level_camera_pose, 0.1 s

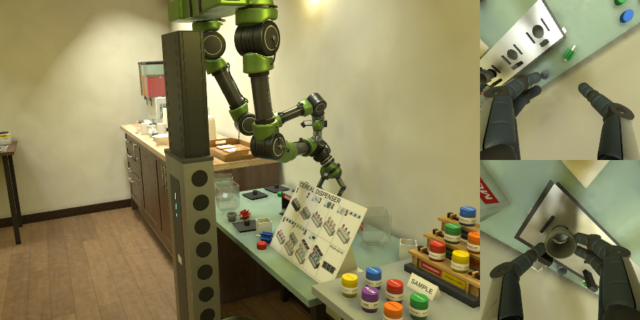R 372 584 1829, 2 100 5, -94 0 35, 42, tips 0 -29 144, 12 30 147, -12 29 147. L 369 424 2122, 0 100 0, 28 0 96, 57, tips 0 38 146, 12 -37 147, -12 -37 147. Base. Camera 1494, -1 22 98, 100 4 0
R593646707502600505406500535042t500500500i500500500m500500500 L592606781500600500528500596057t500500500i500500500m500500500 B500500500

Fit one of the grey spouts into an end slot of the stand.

R593648706506598518406499535027t500520494i500482495m500481495 L592606780500600500528500596058t500500501
